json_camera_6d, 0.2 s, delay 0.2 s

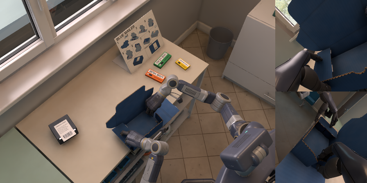R 82 127 1631, -18 58 79, -74 45 -50, 0, tips 15 38 123, 24 50 124, 7 52 124, -10 43 56, -22 42 51. L -34 263 1498, -28 38 88, 78 63 -2, 81, tips 14 -4 126, 23 -96 127, 7 -103 125, -10 -40 64, -21 -39 57. Base. Camera 1458, 1 -56 -83
{"right": {"position": [0.082, 0.127, 1.631], "rotation": [0.647, 0.676, -0.352, -0.742, 0.452, -0.496], "gripper": 0.000, "thumb": [0.015, 0.038, 0.123], "index": [0.024, 0.050, 0.124], "middle": [0.007, 0.052, 0.124], "ring": [-0.010, 0.043, 0.056], "little": [-0.022, 0.042, 0.051]}, "left": {"position": [-0.034, 0.263, 1.498], "rotation": [0.563, -0.679, 0.470, 0.777, 0.630, -0.021], "gripper": 0.081, "thumb": [0.014, -0.004, 0.126], "index": [0.023, -0.096, 0.127], "middle": [0.007, -0.103, 0.125], "ring": [-0.010, -0.040, 0.064], "little": [-0.021, -0.039, 0.057]}, "base": [0.000, 0.000, 0.000]}

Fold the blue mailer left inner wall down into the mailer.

{"right": {"position": [0.082, 0.130, 1.635], "rotation": [0.650, 0.671, -0.356, -0.740, 0.455, -0.495], "gripper": 0.000, "thumb": [0.019, 0.053, 0.118], "index": [0.020, 0.038, 0.118], "middle": [0.006, 0.044, 0.120], "ring": [-0.010, 0.043, 0.056], "little": [-0.021, 0.042, 0.051]}, "left": {"position": [-0.037, 0.265, 1.504], "rotation": [0.535, -0.693, 0.483, 0.804, 0.593, -0.040], "gripper": 0.046, "thumb": [0.016, -0.041, 0.121], "index": [0.022, -0.078, 0.128], "middle": [0.006, -0.079, 0.125], "ring": [-0.010, -0.040, 0.059], "little": [-0.020, -0.039, 0.055]}, "base": [0.000, 0.000, 0.000]}
